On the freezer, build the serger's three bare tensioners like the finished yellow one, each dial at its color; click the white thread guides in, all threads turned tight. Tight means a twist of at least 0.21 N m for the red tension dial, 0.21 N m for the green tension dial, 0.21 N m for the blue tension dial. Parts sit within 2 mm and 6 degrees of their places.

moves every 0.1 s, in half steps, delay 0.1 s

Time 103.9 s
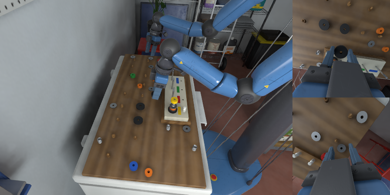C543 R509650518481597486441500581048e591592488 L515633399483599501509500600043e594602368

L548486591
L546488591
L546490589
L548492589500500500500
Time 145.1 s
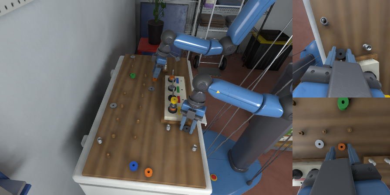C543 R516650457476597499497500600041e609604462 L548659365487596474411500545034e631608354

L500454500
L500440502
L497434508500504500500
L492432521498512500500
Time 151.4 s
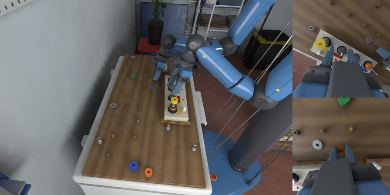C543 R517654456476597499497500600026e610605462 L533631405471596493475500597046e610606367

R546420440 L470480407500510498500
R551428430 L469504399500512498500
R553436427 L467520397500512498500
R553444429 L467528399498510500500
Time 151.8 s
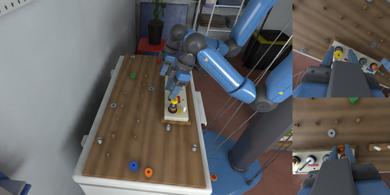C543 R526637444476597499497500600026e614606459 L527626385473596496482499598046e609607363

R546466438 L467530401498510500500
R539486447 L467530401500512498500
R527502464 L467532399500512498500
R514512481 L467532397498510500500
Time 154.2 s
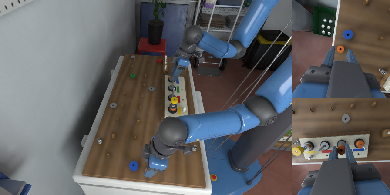C543 R537634428476597499497500600026e620607457 L505650318476597502509500600041e593602344

hold
hold
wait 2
R500524500 L500508500
R500548500 L500516498
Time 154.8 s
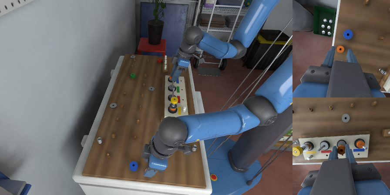C543 R537635428476597499497500600026e620607457 L505650318476597502509500600041e594602344

R500554500 L500524498
R500548500 L500528498
R500532500 L500528500
R500514500 L500522500
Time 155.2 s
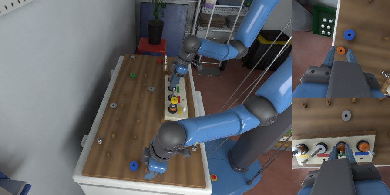C543 R537645428476597499497500600026e623607458 L505655317476597502509500600041e594602344

R500504500 L500514500
L500506500
L500502500
hold
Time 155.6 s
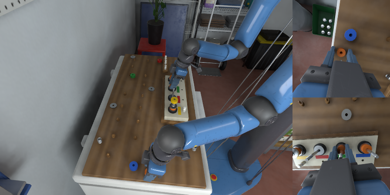C543 R537647428476597499497500600026e623607458 L505658317476597502509500600041e594602344

R500500500500500500513 L500500500500500500481
hold
hold
hold
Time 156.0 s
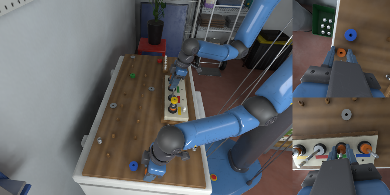C543 R537647428476597499497500600039e623607458 L505659317476597502509500600027e594602344

hold
hold
L502498500500500500495
hold
L500500500
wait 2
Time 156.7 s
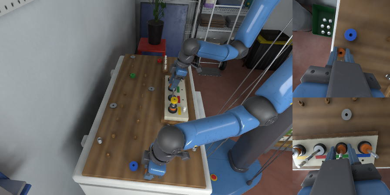C543 R537647428476597499497500600039e623607458 L505659317476597502509500600026e594602344

R502472500 L503490506
R502444502 L506480517
R500428504 L513470537
R497426510 L521464560
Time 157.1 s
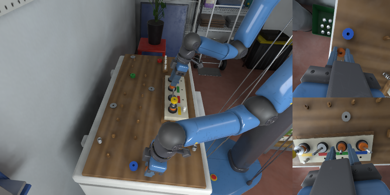C543 R537639428476597499497500600039e622607458 L506656320476597502509500600026e595602345

R489440529 L527460579
R481464552500502500500 L530458589
R473492576500504500500 L531456595
R467512591500504500500 L531454595
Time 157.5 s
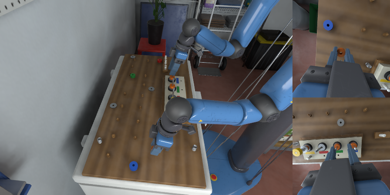C543 R533629439476597499499501600039e617606458 L513646340476597502509500600026e604606352

R465526599500504500500 L531454595
R463532599502504500500 L531454595
R468540589502504500500 L531458595
R473546576502504500500 L532462593
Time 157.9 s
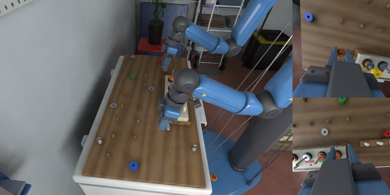C543 R526636460476597500501500600039e615606463 L520636361476597502509500600026e609607357

R483540551 L532468593
R492528525 L532472593
R497516508 L532480593
L532488593
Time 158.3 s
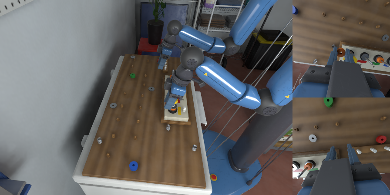C543 R523642467477597500502500600039e614606464 L526630379476597502509500600026e610607360

R500500498500502500500 L531496595
L530502593
L526506583
L524506570
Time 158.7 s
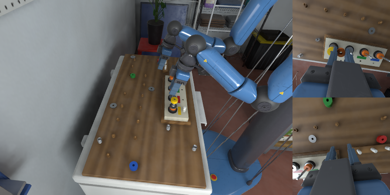C543 R523642467476597501503500600039e614606464 L533629399476597502509500600026e610607364

L516506546
L508504523
hold
hold
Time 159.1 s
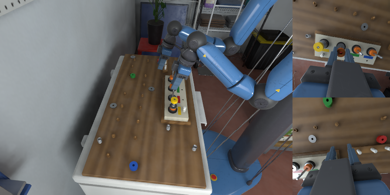C543 R523642467476597501503500600039e614606464 L535631408476597502509500600026e610606366

L500500500
hold
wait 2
L500502500
L500504500
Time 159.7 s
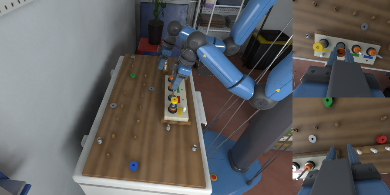C543 R523642467476597501503500600039e614606464 L535631408476597502509500600026e610606366

L500508500
L500510500
L500510500
L500510500
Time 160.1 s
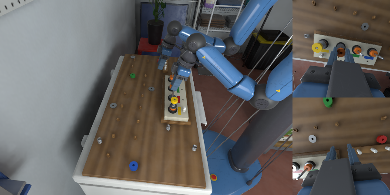C543 R523642467476597501503500600039e614606464 L535633408476597502509500600026e611607366

L500508500
hold
hold
hold
L500524500
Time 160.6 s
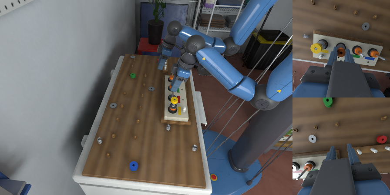C543 R523642467476597501503500600039e614606464 L535634408476597502509500600026e611607366

L500548500
L502554498
L502548498
L500532500
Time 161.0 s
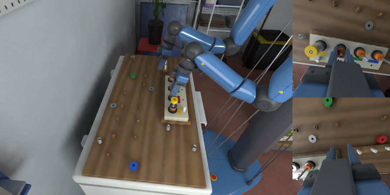C543 R523642467476597501503500600039e614606464 L535644408476597502509500600025e614607364

L500514500500500500514
hold
hold
hold
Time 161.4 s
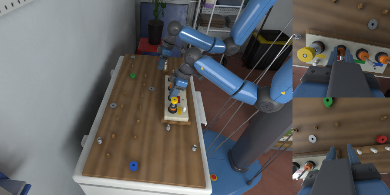C543 R523642467476597501503500600039e614606464 L535647408476597502509500600025e614607364

hold
hold
hold
hold
R500482500 L498486500
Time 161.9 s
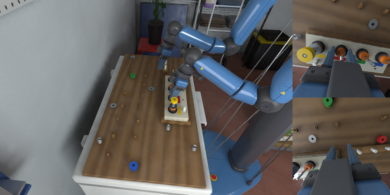C543 R523642467476597501503500600039e614606464 L535647408476597502509500600039e614607364

R500462500 L494472499
R500448500 L476466498
R502444500 L454470496500502502500
R500452500 L428476495500504504500
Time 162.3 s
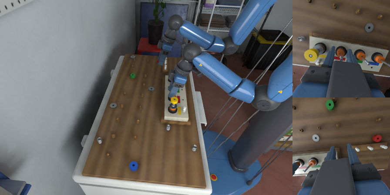C543 R523634467476597501503500600039e612605464 L532641408476597502509500600039e612607365

R498464500 L406480493500504504509
R498482500 L394482492500504504500
R500496500 L392484492500506504500
L392488492502506504500
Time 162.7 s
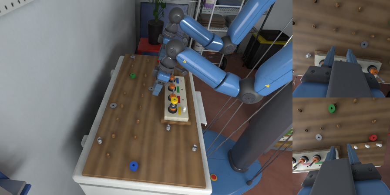C543 R523627467476597501503500600039e609604464 L511637406473596503513500599042e598603370

L392490490502506504500
L392492490501506506500
L392494492501504506500
L392498492499504506500
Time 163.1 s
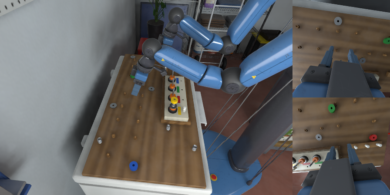C543 R523627467476597501503500600039e609604464 L487635404471596505517500599048e580594374

L394498492499506506500
L404498495
L420498495502504504500
L448498497
